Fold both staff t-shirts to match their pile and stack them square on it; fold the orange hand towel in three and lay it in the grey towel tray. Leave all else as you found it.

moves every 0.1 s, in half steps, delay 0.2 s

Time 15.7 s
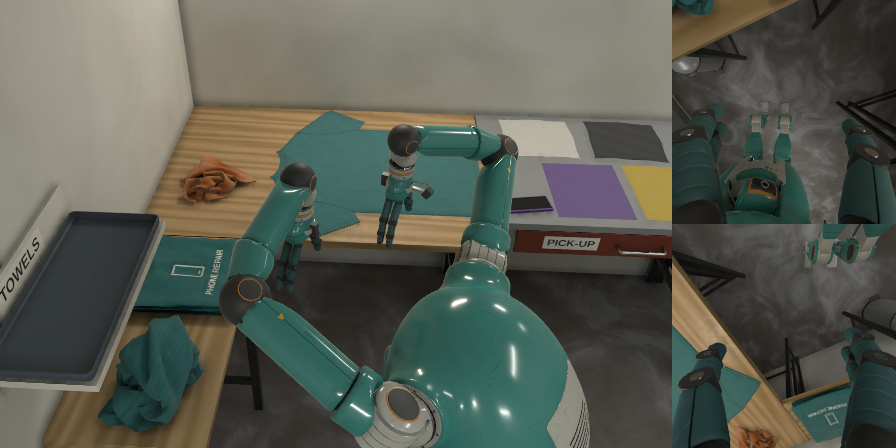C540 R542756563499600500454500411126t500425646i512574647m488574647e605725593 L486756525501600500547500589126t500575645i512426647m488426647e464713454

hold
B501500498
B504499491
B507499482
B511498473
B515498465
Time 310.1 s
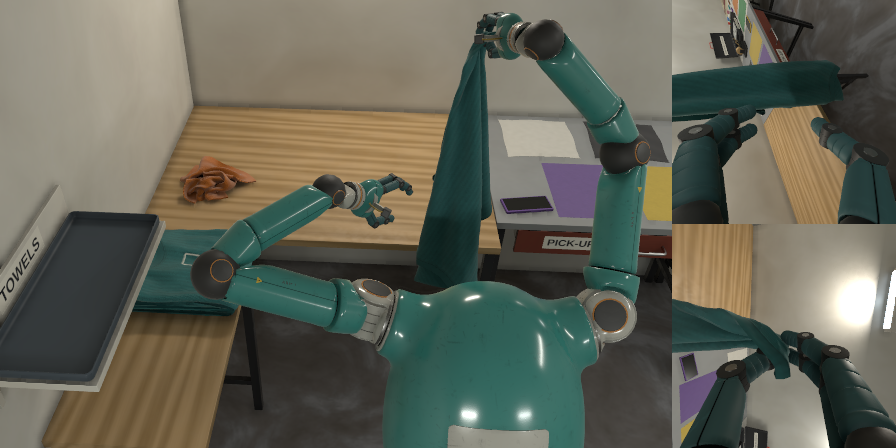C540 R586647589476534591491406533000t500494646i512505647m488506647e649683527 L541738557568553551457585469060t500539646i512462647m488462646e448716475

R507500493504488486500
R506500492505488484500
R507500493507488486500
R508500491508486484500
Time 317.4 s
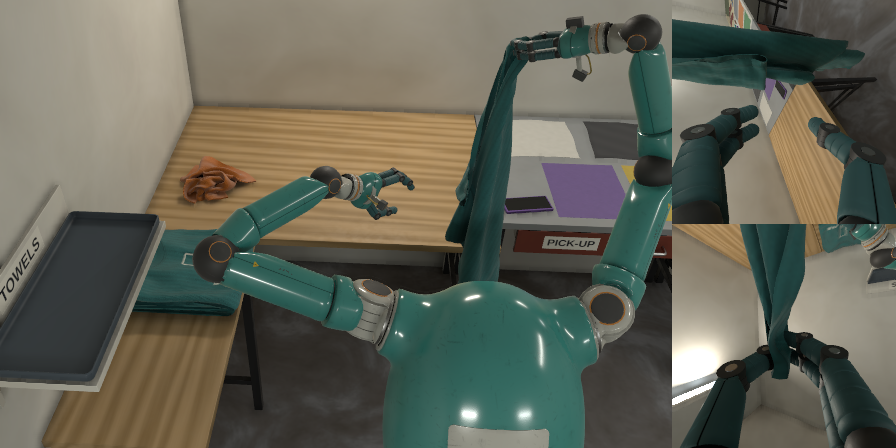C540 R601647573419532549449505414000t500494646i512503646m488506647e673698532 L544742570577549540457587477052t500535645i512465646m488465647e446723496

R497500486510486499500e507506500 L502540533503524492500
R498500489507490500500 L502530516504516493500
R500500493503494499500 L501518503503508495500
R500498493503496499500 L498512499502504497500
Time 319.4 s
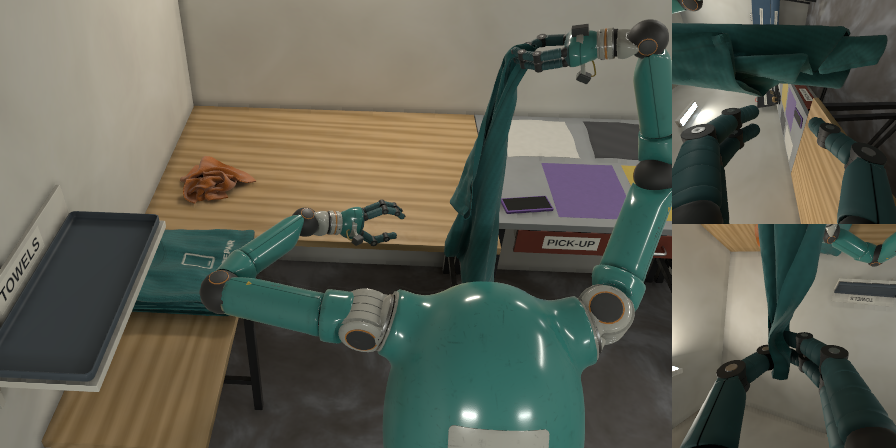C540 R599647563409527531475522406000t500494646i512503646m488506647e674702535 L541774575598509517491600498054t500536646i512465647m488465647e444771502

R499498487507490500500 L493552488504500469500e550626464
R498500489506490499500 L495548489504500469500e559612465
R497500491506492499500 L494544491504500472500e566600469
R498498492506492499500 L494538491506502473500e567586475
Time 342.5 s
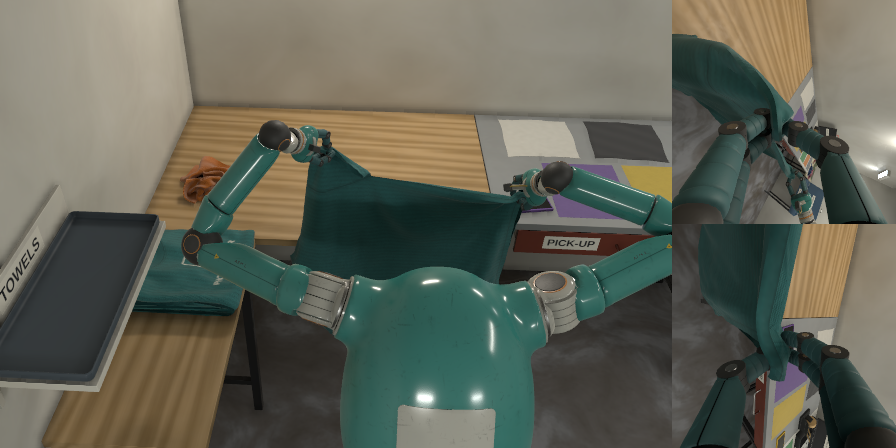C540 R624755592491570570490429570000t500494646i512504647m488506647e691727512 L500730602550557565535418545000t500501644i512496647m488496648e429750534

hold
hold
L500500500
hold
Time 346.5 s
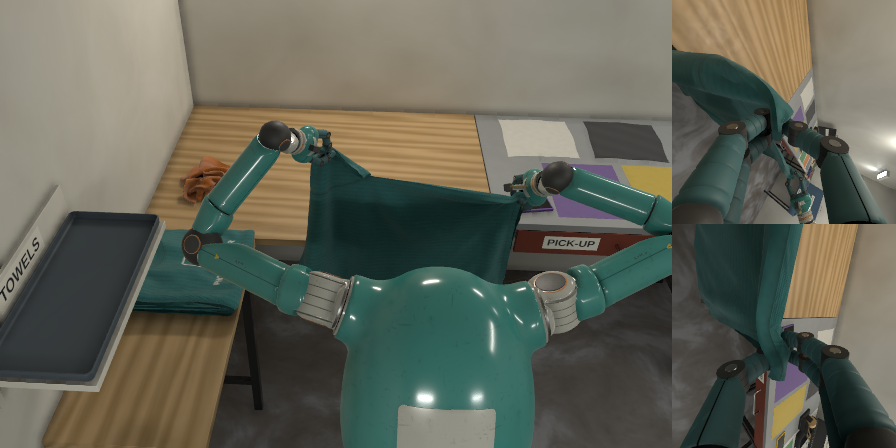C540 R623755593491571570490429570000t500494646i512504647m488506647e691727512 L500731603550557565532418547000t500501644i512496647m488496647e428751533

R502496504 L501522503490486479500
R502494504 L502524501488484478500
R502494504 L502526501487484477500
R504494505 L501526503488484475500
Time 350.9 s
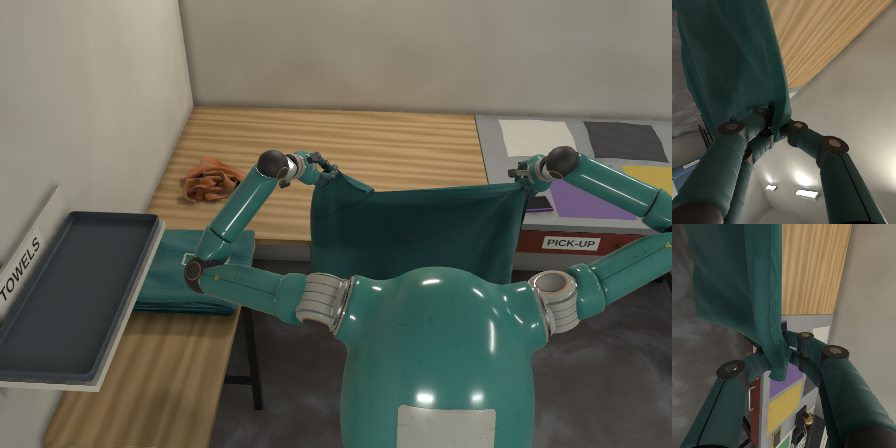C540 R626745596491571570491429570000t500494646i512504647m488506647e690726515 L501745605557552564455454577000t500501644i512494647m488499646e429766531

R501464503 L502478501474492481500
R502464501 L501478503475492483500
R501464503 L501478503475492483500
R501468503 L501480503477494485500
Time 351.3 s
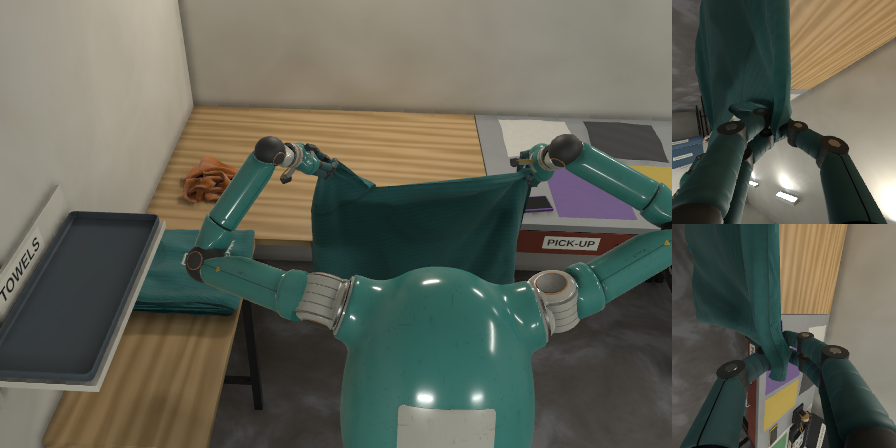C540 R626737597491571570491429570000t500494646i512504647m488506647e689724517 L502740605560556557446476581000t500501644i512494647m488499646e430761534

R501470503 L501480503479494484500
R502474501 L501484503481494485500
R502478501 L500486500483496489500
R500486500 L500492500490498493500
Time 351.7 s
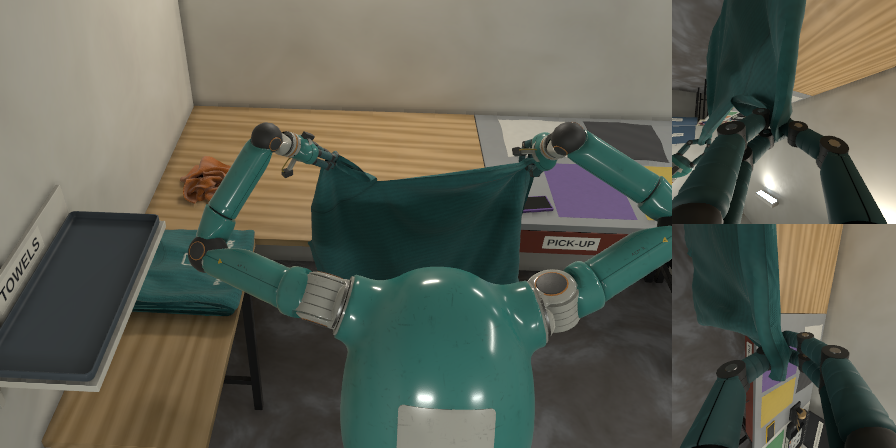C540 R626731597491571570491429570000t500494646i512504647m488506647e687723520 L502737606564557552441493581000t500501644i512494647m488499646e431757537

hold
R500500500
hold
hold
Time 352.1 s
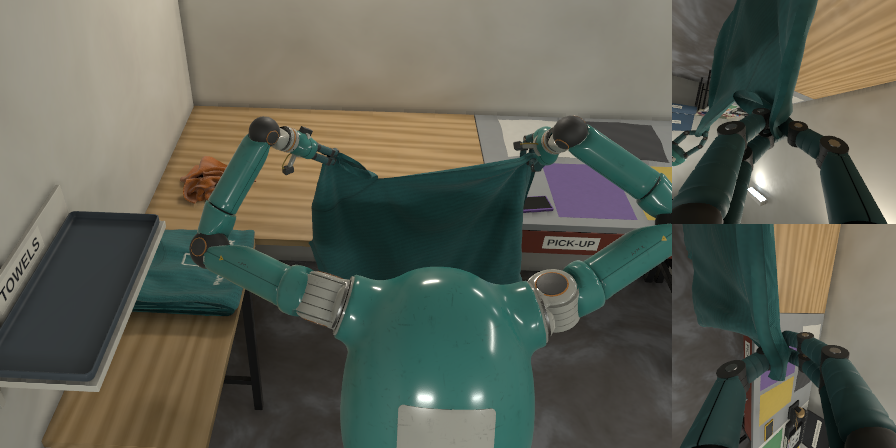C540 R626729597491571570491429570000t500494646i512504647m488506647e687723520 L502735606566557549440501580000t500501644i512494647m488499646e432757538

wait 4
R488506504 L486500503
R474512507499502502500 L471502505500502500500
R465516510e484496528 L460504507500504500500
R461516512 L458504509500506500500
R462514511 L462504506
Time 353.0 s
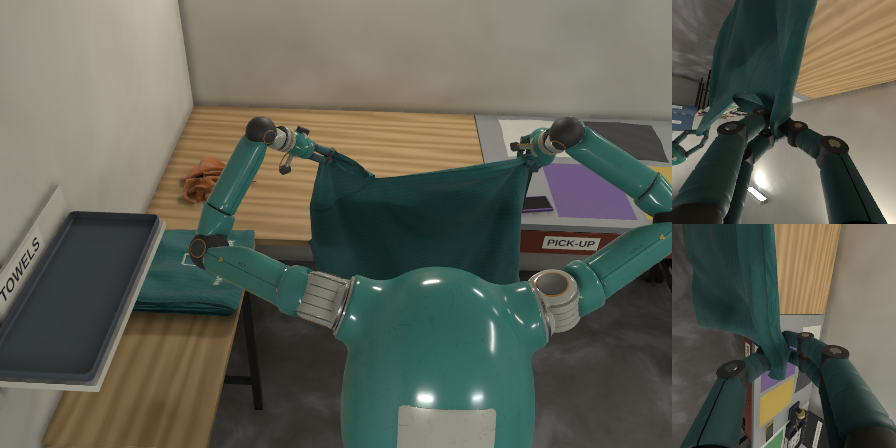C540 R621731598491571570492430571000t500494646i512504647m488506647e685723524 L497736607566557548441500581000t500501644i512494647m488499646e431758537

R468514508 L468502505502504501500
R482508505 L482502502
L493500500
hold
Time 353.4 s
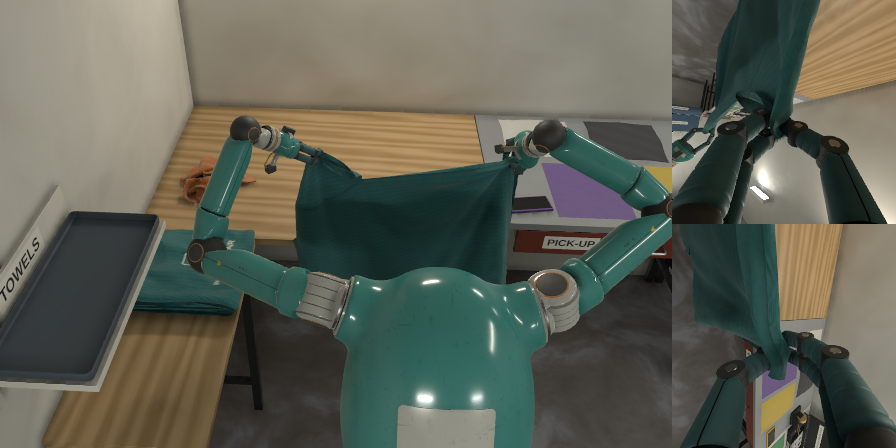C540 R615734600491571570492430571000t500494646i512504647m488506647e682723530 L490736608568557546444499583000t500501644i512494647m488499646e430759536

L500500500
hold
B502500500
B510500500
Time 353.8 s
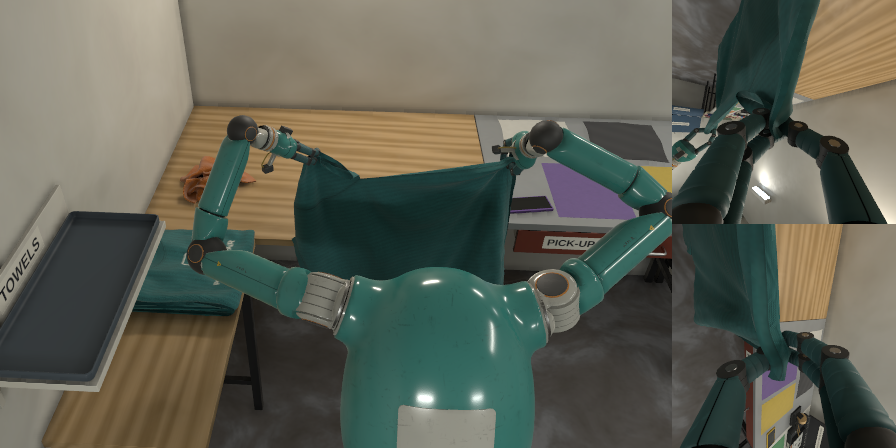C540 R615734600491571570492430571000t500494646i512504647m488506647e682723530 L490736608567557547444499583000t500501644i512494647m488499646e430759535

B523500500
B536499500
B547499500
B556499500
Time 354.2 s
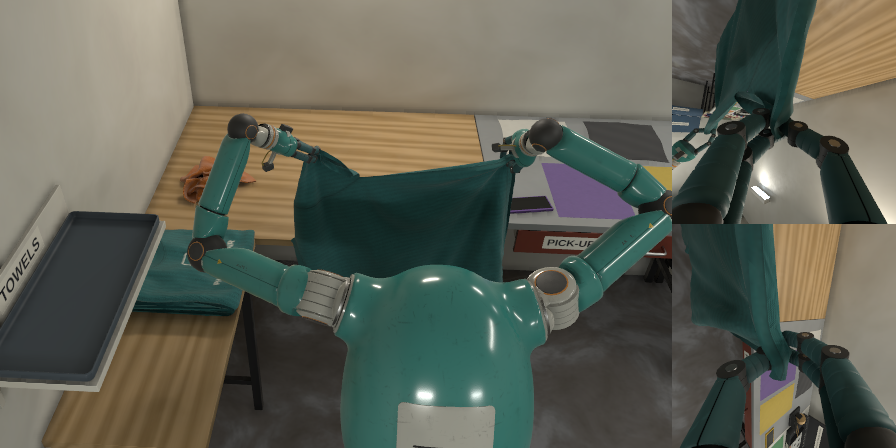C540 R615733606491571570492429570000t500494646i512504647m488506647e682723539 L490736613567557547444499583000t500501644i512494647m488499646e431759544

B561500500
B563500500
B562499500
B558499500
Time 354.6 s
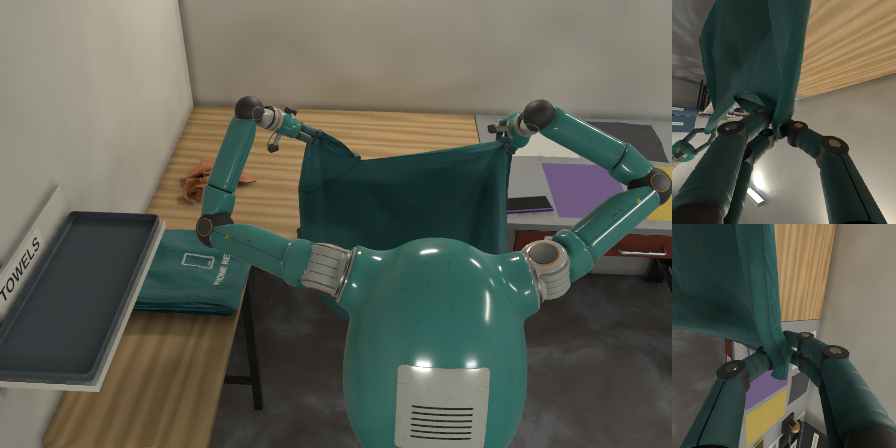C540 R617734634491571570492430571000t500494646i512504647m488506647e684723564 L492737642567557547444499583000t500501644i512494647m488499646e432759569

B550499499
B540500499
B528500500
B515500500
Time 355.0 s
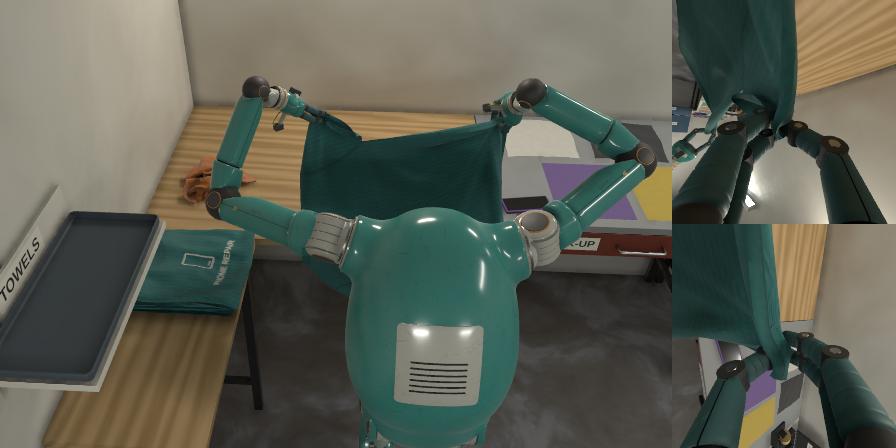C540 R619734657491571570492430571000t500494646i512504647m488506647e685723586 L494737665567558546444500583000t500501644i512494647m488499646e434759592

hold
hold
hold
hold
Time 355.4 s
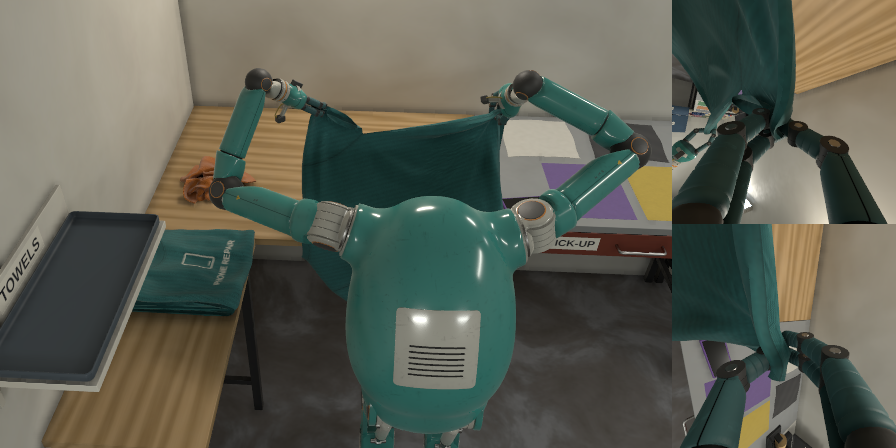C540 R619734660491571570492430571000t500494646i512504647m488506647e686723590 L494736668568557546444499583000t500501644i512494647m488499646e434759596

hold
hold
hold
hold
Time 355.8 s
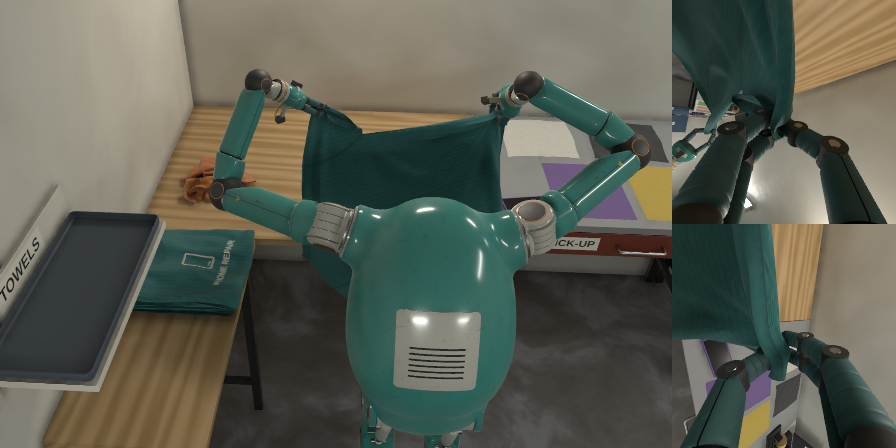C540 R619734660491571570492430571000t500494646i512504647m488506647e686723590 L494737668567557546444499583000t500501644i512494647m488499646e434759596

hold
hold
hold
hold
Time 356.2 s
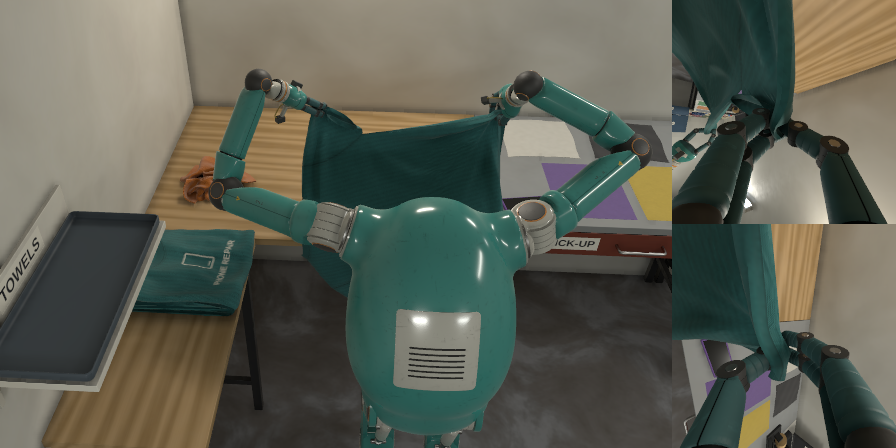C540 R619734660491571570492430571000t500494646i512504647m488506647e686723590 L494736668567557546444499583000t500501644i512494647m488499646e434759596

hold
hold
hold
hold
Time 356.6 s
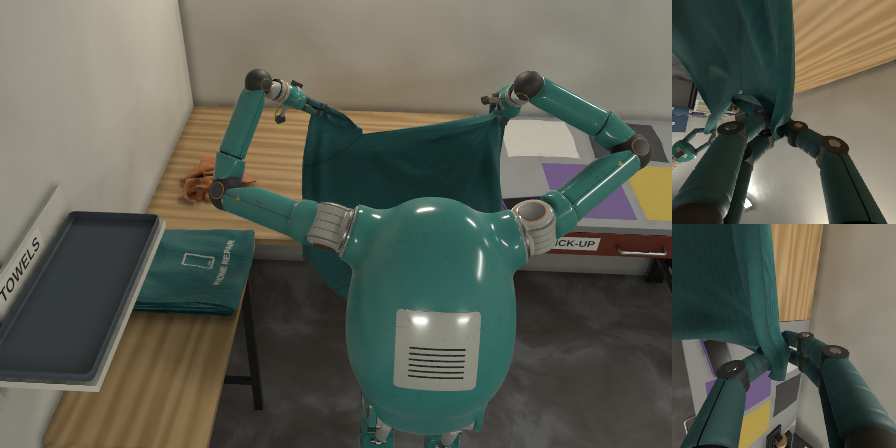C540 R619734660491571570492430571000t500494646i512504647m488506647e686723590 L494736668567557546444499583000t500501644i512494647m488499646e434759596

hold
hold
hold
hold
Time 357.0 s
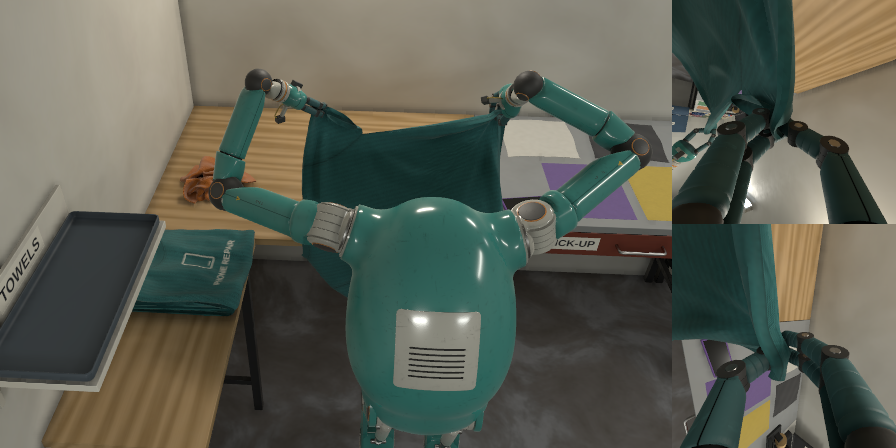C540 R619734660491571570492430571000t500494646i512504647m488506647e686723590 L494736668568557546444499583000t500501644i512494647m488499646e434759596

hold
hold
hold
hold
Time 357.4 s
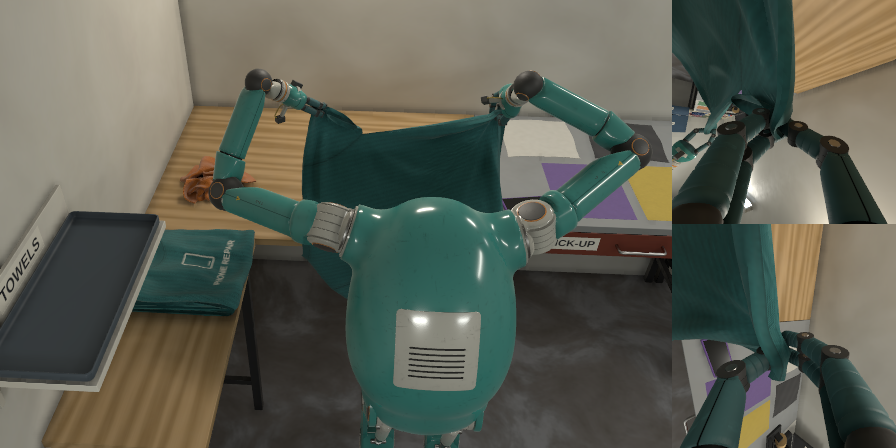C540 R619734660491571570492430571000t500494646i512504647m488506647e686723590 L494736668568557546444499583000t500501644i512494647m488499646e434759596

R492490504 L492488504
R485480509502498501500 L483476508501498498500
R478474512503498499500 L476466511
R475474512503498499500 L476462511501498498500
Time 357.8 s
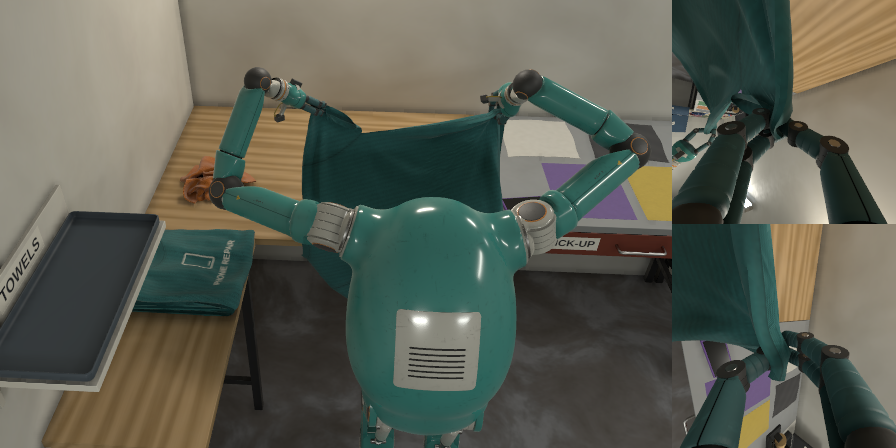C540 R617731661491570570492429570000t500494646i512504647m488506647e684722592 L492733669568557547443499582000t500501644i512494647m488499646e434757596

R473470516504496501500 L475458512502498497500
R472466517504496501500 L471456515
R469464518504496501500 L468452515502498497500
R469464518504496501500 L468452515502498497500
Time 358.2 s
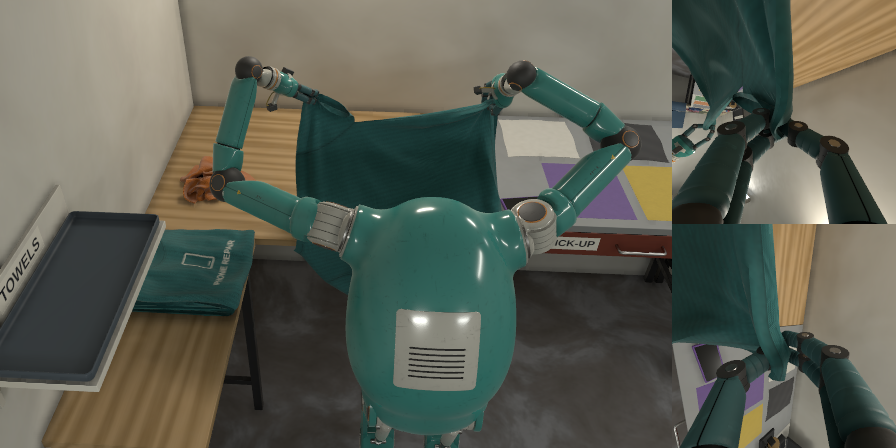C540 R611725664489569572490428568000t500494646i512504647m488506647e679720597 L487725671568555548443499582000t500501644i512494647m488499646e435752599

R469464518504496501500 L468452515502498497500
R467464517504496501500 L468450515502496497500
R469464518 L470452516502496497500
R470466516504498501500 L471454515
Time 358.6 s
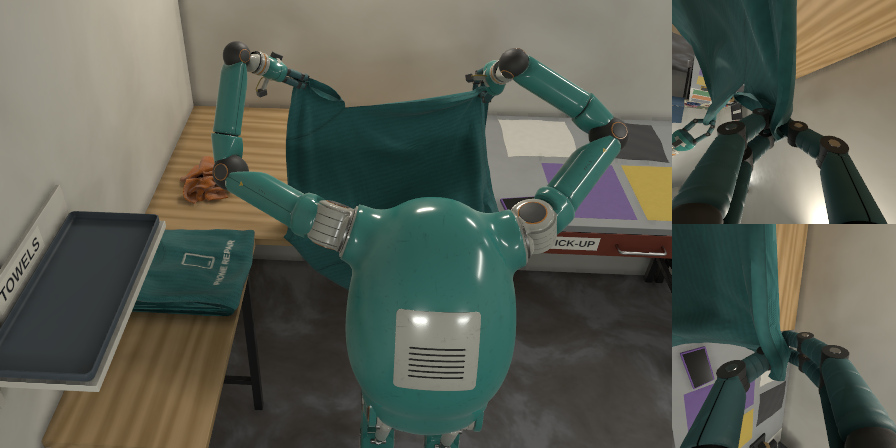C540 R603717668486567573488426566000t500494646i512504647m488506647e672717603 L479713675569553550441500581000t500501644i512494647m488499646e438744602

R473468516504496501500 L472458513502498497500
R477470513504496501500 L475462512
R478472512 L478466512501498498500
R481478511503498499500 L482470510501498498500
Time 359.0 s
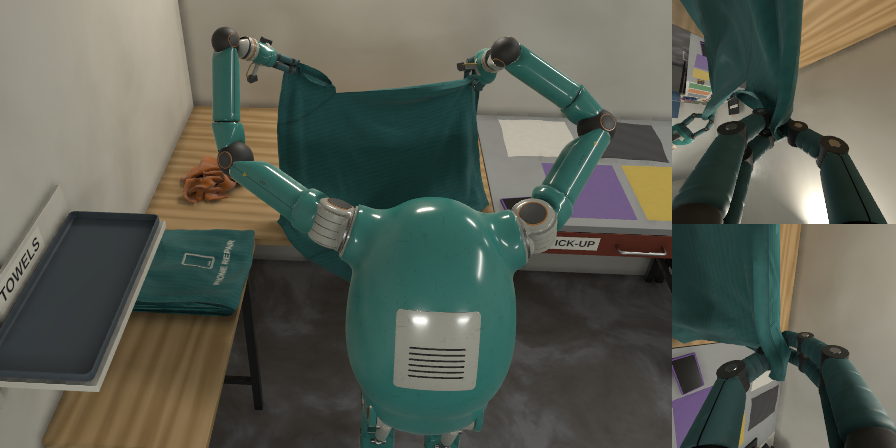C540 R598711671485565574487424564000t500494646i512504647m488506647e666714606 L474706678569551551440500580000t500501644i512494647m488499646e442737605

R488488507 L489482505
L496494502
hold
hold
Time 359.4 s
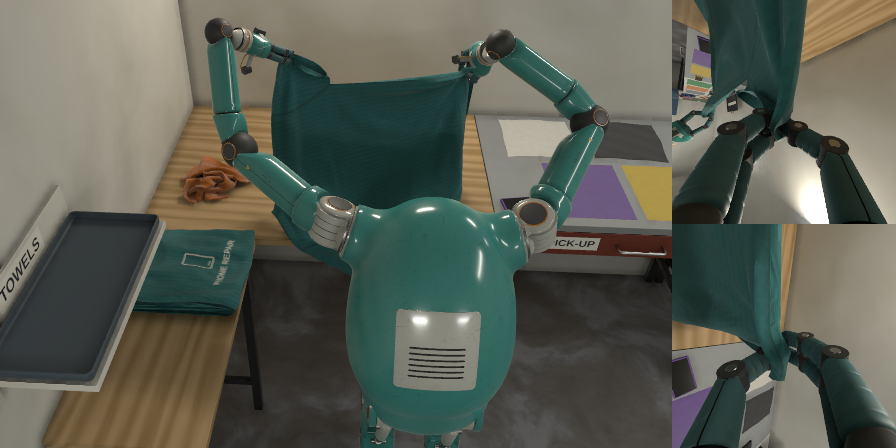C540 R596708673484564575486424563000t500494646i512504647m488506647e663713608 L472701679569550552440500580000t500501644i512494647m488499646e444732607

hold
hold
hold
hold
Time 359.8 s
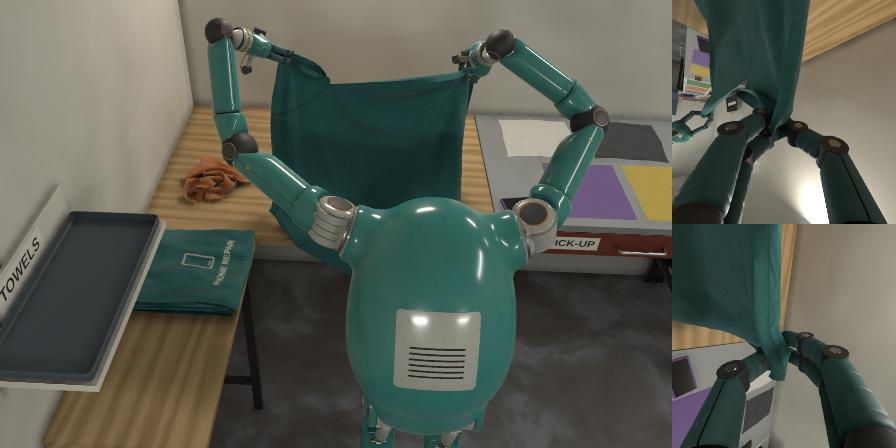C540 R596708673484564575487424563000t500494646i512504647m488506647e663713608 L472701679569550552440500580000t500501644i512494647m488499646e444733606

hold
hold
hold
hold
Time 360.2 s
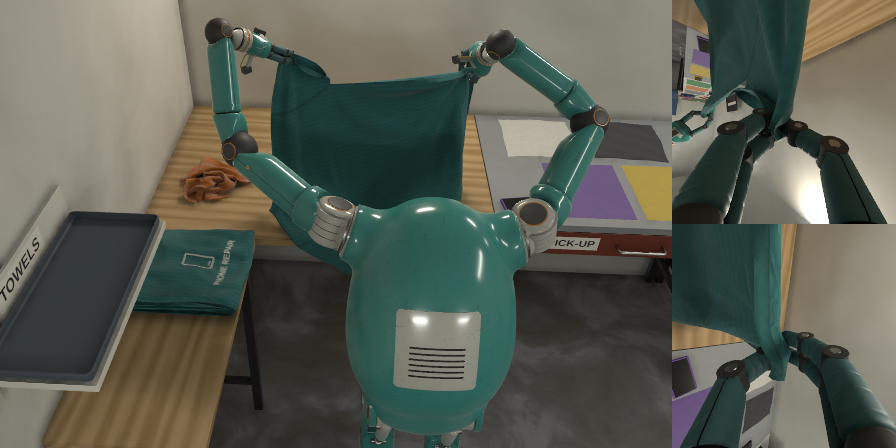C540 R596708673484564575487424563000t500494646i512504647m488506647e663713608 L472701679569550552440500580000t500501644i512494647m488499646e444733606

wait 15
R505490489e508490488 L504502501
R512482479 L512504500
R516476472 L517504499
R515476469 L519506500499500502500
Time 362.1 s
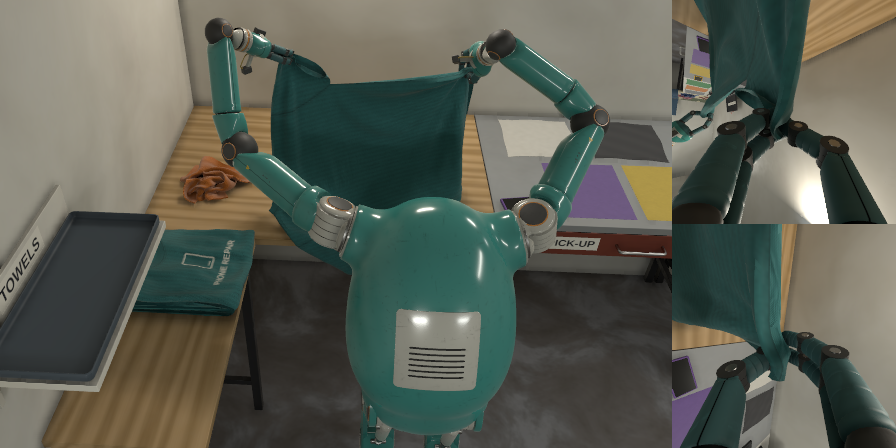C540 R596706671484564575487423563000t500494646i512504647m488506647e664711606 L472702679569550552440500580000t500501644i512494647m488499646e444733607

R518474466 L521508502
R520474463 L523508501497500501500
R522476459 L526510500497500501500
R523480458 L529512500
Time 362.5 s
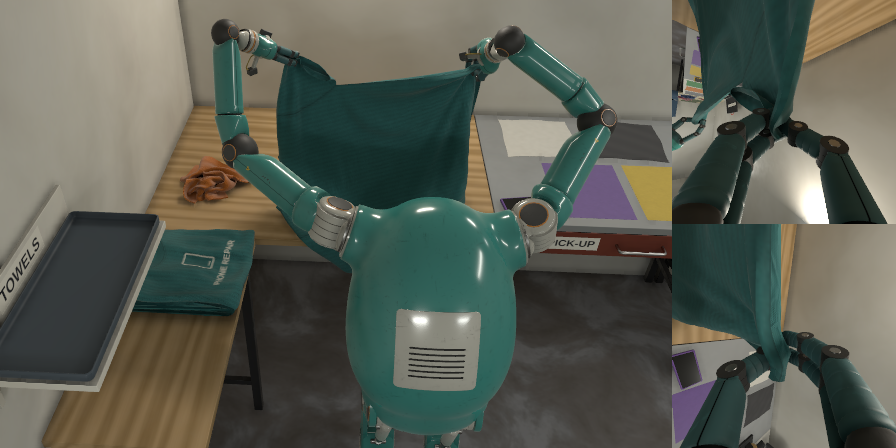C540 R601701663484564575487423563000t500494646i512504647m488506647e667709603 L477704679569551552440500580000t500501644i512494647m488499646e444735607

R524486456 L531514501499500502500
R524492456 L532512499499500502500
R525496454497498501500 L533516498
R526498453496496499500 L534516499499500502500
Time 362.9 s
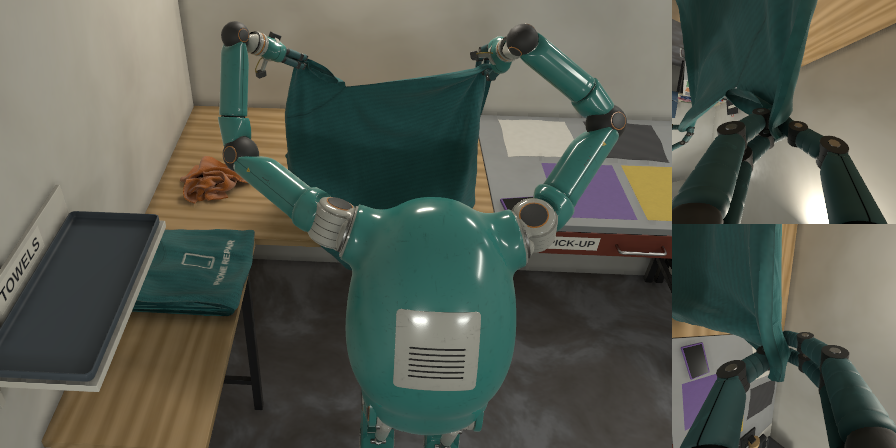C540 R606698654484564575487423563000t500494646i512504647m488506647e671708598 L484706680568553551440500580000t500501644i512494647m488499646e444738608

R525498454494494498500 L534518499498500503500e499504502
R525500454494494498500 L535518497496500502500
R524500456494494498500 L535518497
R523502458494496498500e523500469 L534520499499500502500
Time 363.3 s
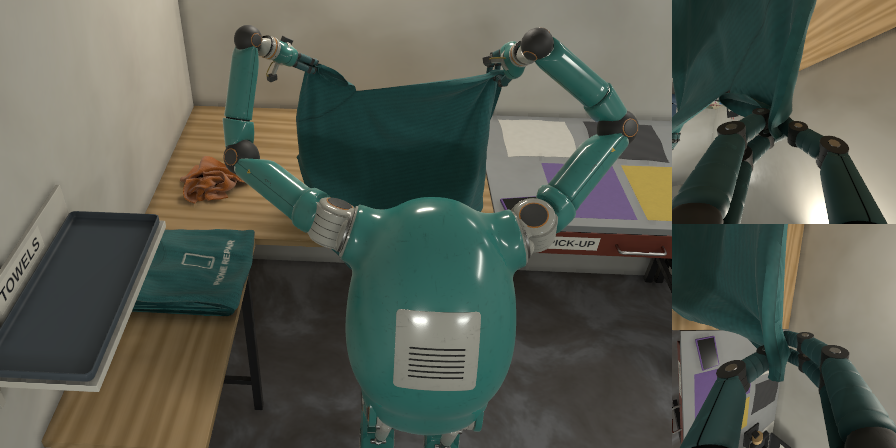C540 R611697644482567572484426565000t500494646i512504647m488506647e677709592 L491710679567555550440500580000t500501644i512494647m488499646e444740608

R521502461496496499500 L532520499498500503500
R521502464496496499500 L530518498
R519502467496496499500 L527516499499500502500
R516502472496496499500 L524514499499500502500
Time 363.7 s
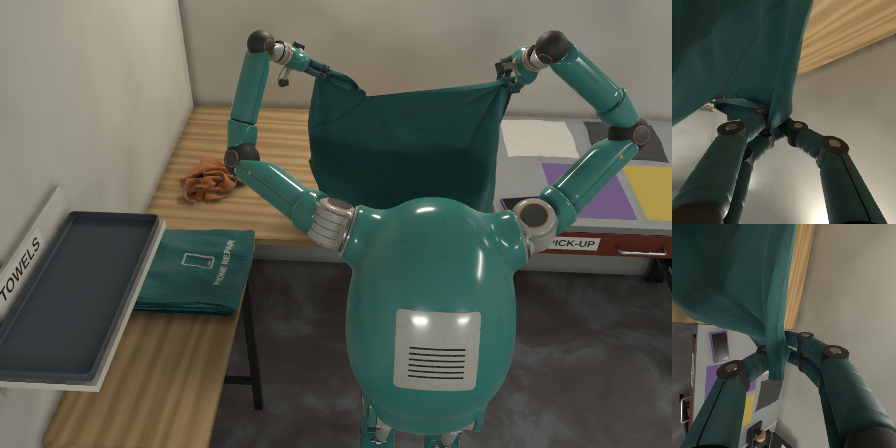C540 R615698636480569570481428566000t500494646i512504647m488506647e681710586 L498714679566556550440500580000t500501644i512494647m488499646e444742609

R509502482 L514510500
hold
R500500500
hold
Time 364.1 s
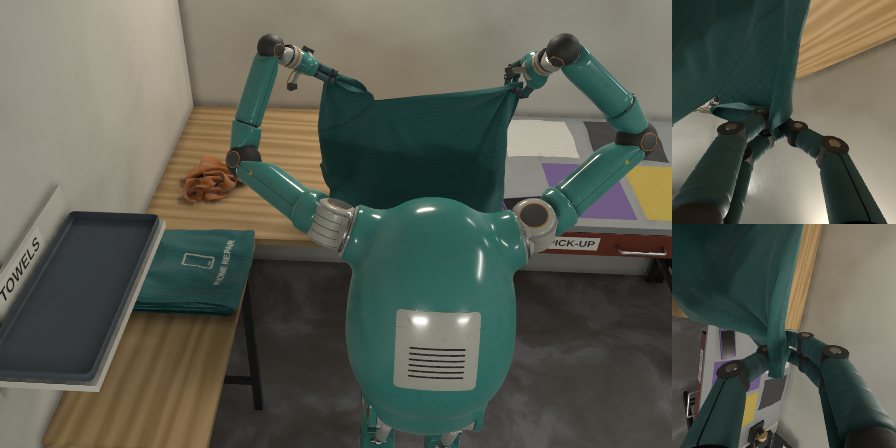C540 R618698631479570568479429567000t500494646i512504647m488506647e683710584 L502717679565557550440500580000t500501644i512494647m488499646e445744610

hold
hold
hold
hold
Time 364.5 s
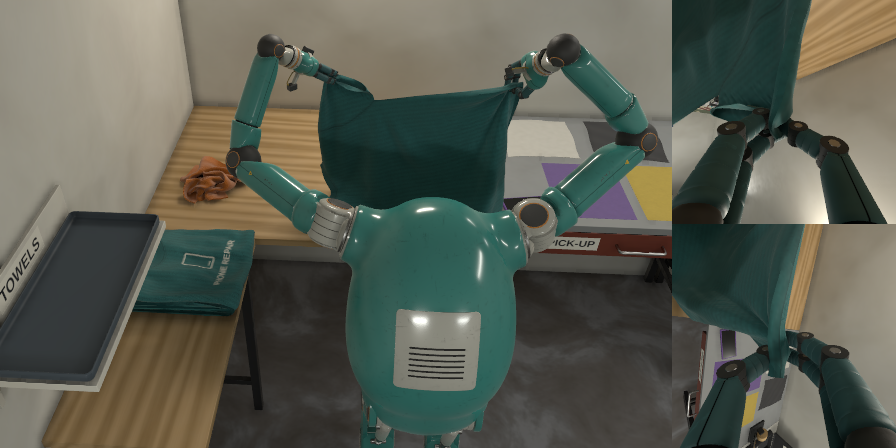C540 R618698631479571568479429567000t500494646i512504647m488506647e683710584 L502717679566557549440500580000t500501644i512494647m488499646e445744610

hold
hold
R496508509 L496492509500498500500
R493518517498502499500 L491486521500496500500
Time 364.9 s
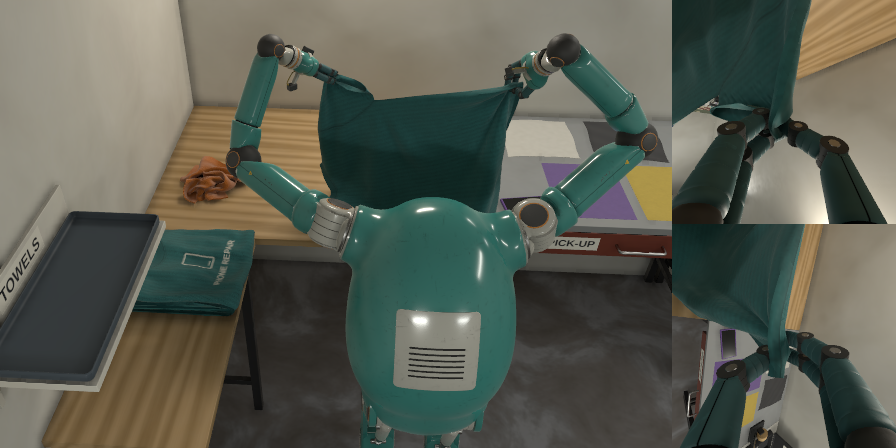C540 R618698631479571568479429567000t500494646i512504647m488506647e683710584 L502717679566557549440500580000t500501644i512494647m488499646e445744610

R490524522 L488484528500496500500
R489524524497502501500 L489484531501496498500
R488526526496502499500 L486484532501494498500
R488528528 L486486532501494498500
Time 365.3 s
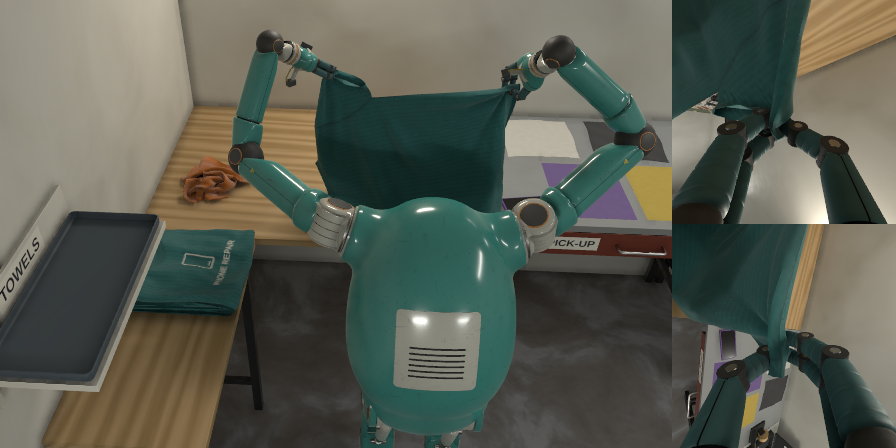C540 R616703636480572567480430569000t500494646i512504647m488506647e682712586 L500713684565557551438500578000t500501644i512494647m488499646e448741613

R488532528497502498500 L487486534501494498500
R490534529496502499500 L489490536503494499500
R490536529497504501500 L491494535503494499500
R492538531498504499500 L491498535504494501500
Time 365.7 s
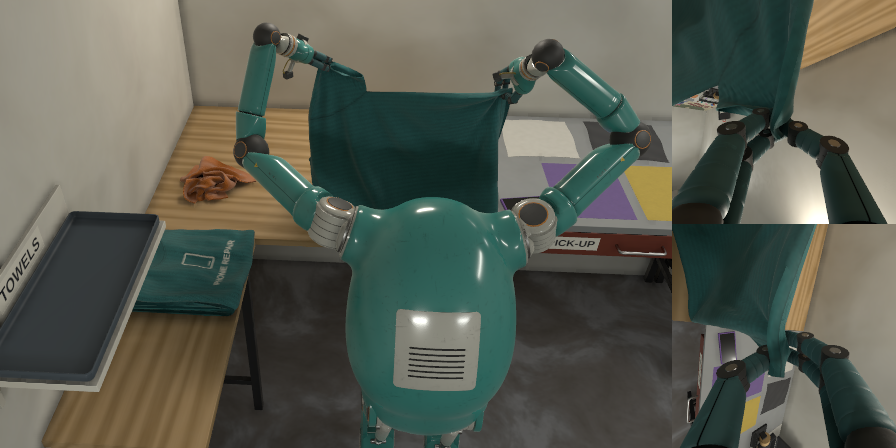C540 R614710642482574565480432571000t500494646i512504647m488506647e681713590 L497711691563555554435500576000t500501644i512494647m488499646e451738615

R493540532498502499500 L491502535506496502500
R493542532498502499500 L491506535505498503500
R493542532500504500500 L494512534507498504500
R493542532500504500500 L494514534507498504500
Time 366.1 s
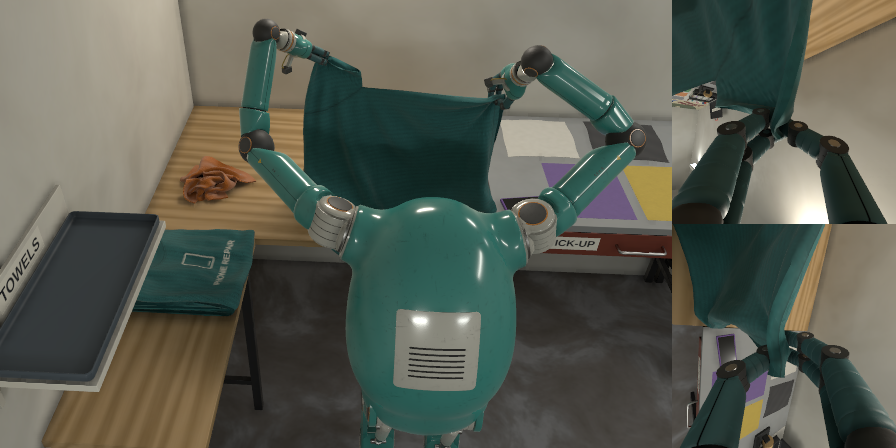C540 R612718649484575564482434573000t500494646i512504647m488506647e681717593 L495711699561554558433497574000t500501644i512494647m488499646e454736618

R493544532e500512507 L491520535507498504500
R493544532497504501500 L494522534507498504500
R496544531 L495528533507498504500
R496544531500504500500 L495532530507498504500
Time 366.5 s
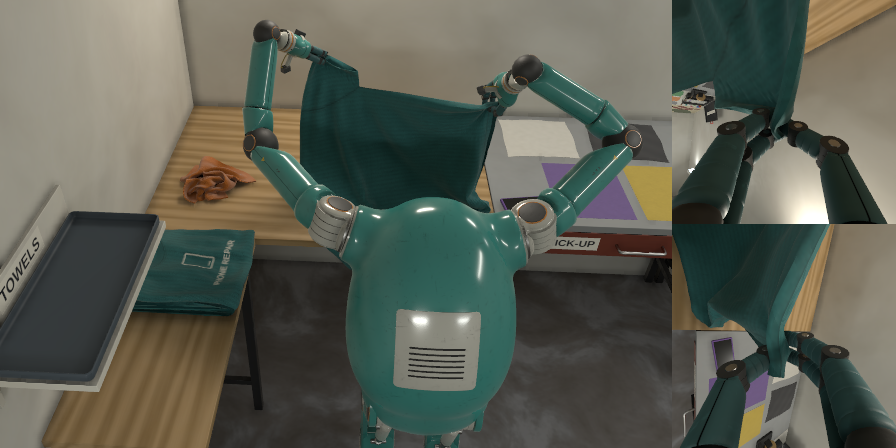C540 R611726655485575564483434573000t500494646i512504647m488506647e680720595 L494714706559553560433492573000t500501644i512494647m488499646e456738619

R496542528 L495536530507498504500
R497542527498502499500 L496538528505498503500
R500542526498504499500 L497540527505498503500
R498540525 L498542525507498504500
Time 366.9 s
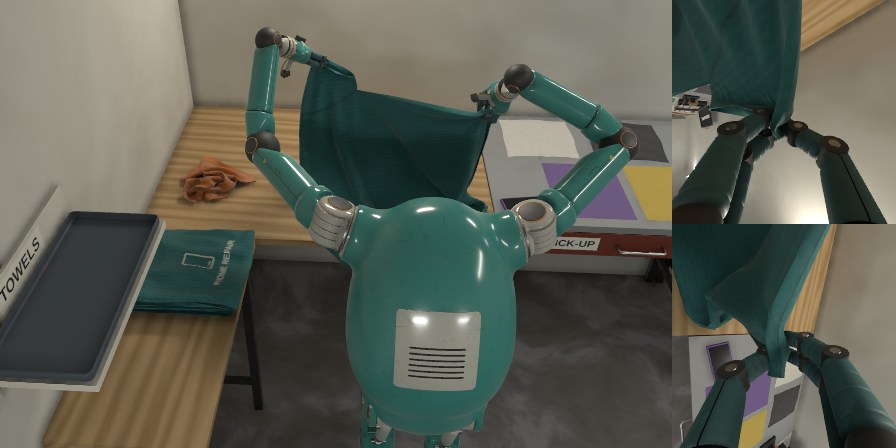C540 R610736662487576564485434574000t500494646i512504647m488506647e680724598 L493722712557552563432486572000t500501644i512494647m488499646e457742620

R496538524500502500500 L497542522507498504500
R499536523499502502500 L497542519505500503500
R500534522499502502500 L498542518505500503500
R501532517500502500500 L501542517
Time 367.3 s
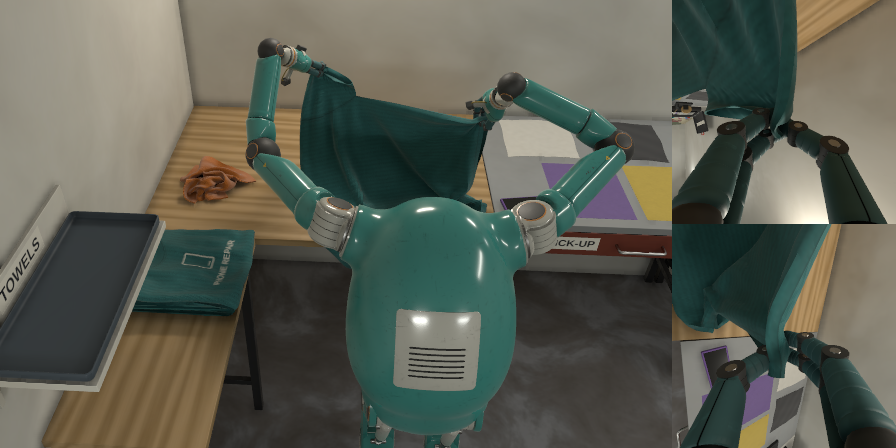C540 R609744667489576564486435575000t500494646i512504647m488506647e679728600 L492731718555551566432482571000t500501644i512494647m488499646e456747620

R499530516500502500500 L502540516503498502500
R500526514498502499500 L501538513503498502500
R502516508 L500524507503500502500
R501506503
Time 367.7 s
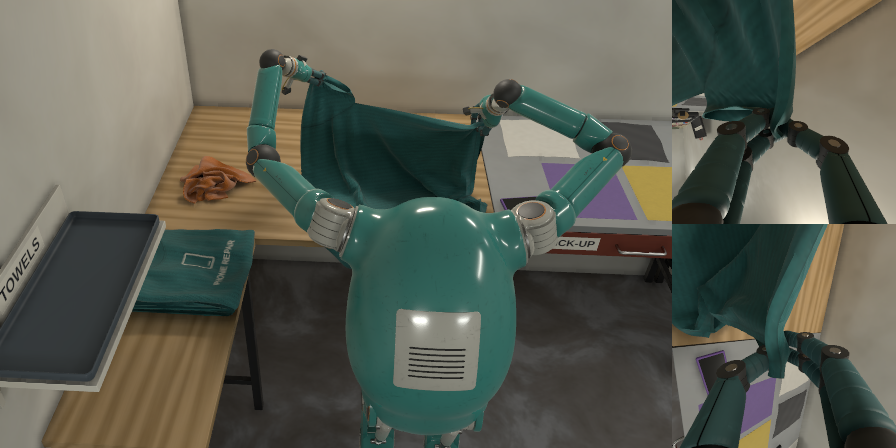C540 R609751672489576564488436576000t500494646i512504647m488506647e679731602 L492740721553550568432479570000t500501644i512494647m488499646e456753620

hold
hold
hold
hold
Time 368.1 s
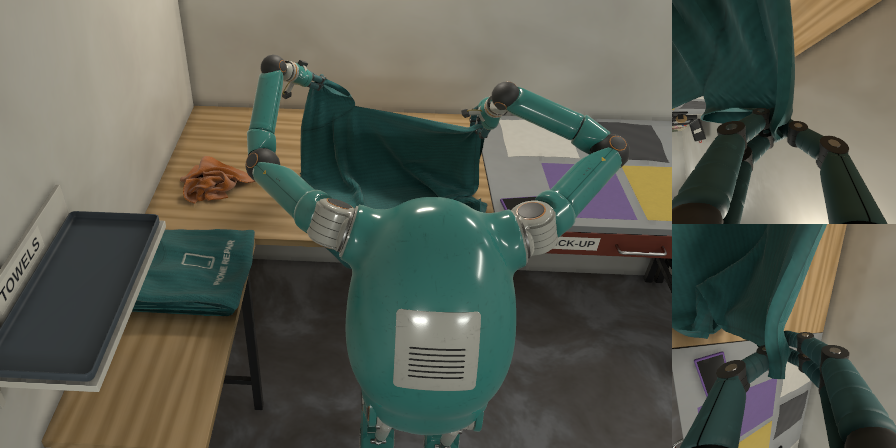C540 R610753672490577563488436576000t500494646i512504647m488506647e679731602 L492742722553550568432477570000t500501644i512494647m488499646e456754620

hold
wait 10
R499484494503500499500e502486494 L496484488498500499500
R497468486506500502500 L495466475496500495500
R495456482506498502500 L492452466496502495500
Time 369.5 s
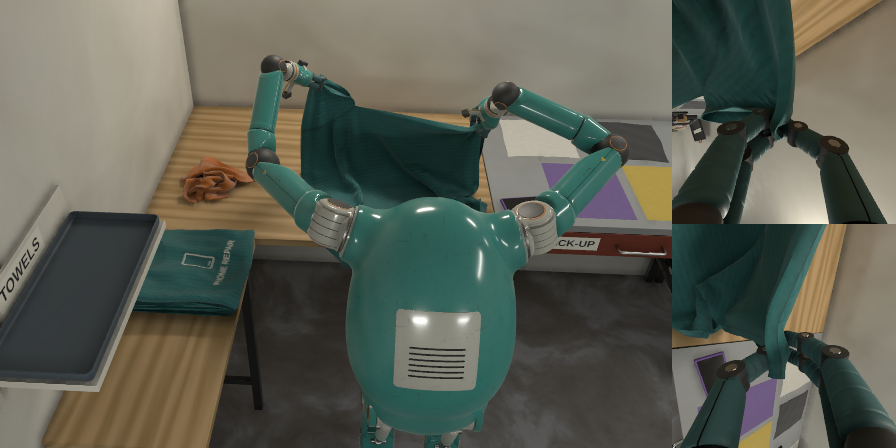C540 R609752672490576564488435575000t500494646i512504647m488506647e679730602 L492741721554550568432478570000t500501644i512494647m488499646e455753620

R495456482506498502500 L491454463494502494500
R497450483508498503500 L489448462494502494500
R496448481509498501500 L491448458494502494500
R494444477509498501500 L490442453494502494500
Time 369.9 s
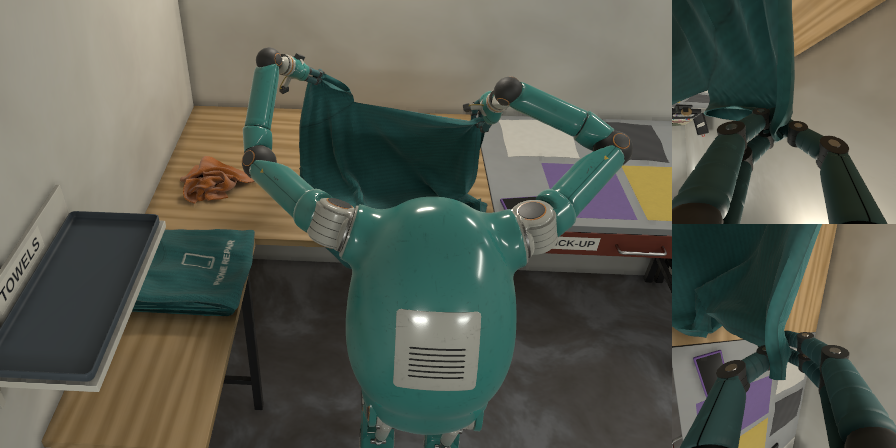C540 R608743669488573567488432572000t500494646i512504647m488506647e679726600 L490732714556550566432483571000t500501644i512494647m488499646e453748618

R492442476509498501500 L487440451493502493500e484464485
R494438477509498501500 L486438448493502493500
R492434476509498501500 L488438446493502493500
R492432476511498502500e494472491 L487436443492502490500
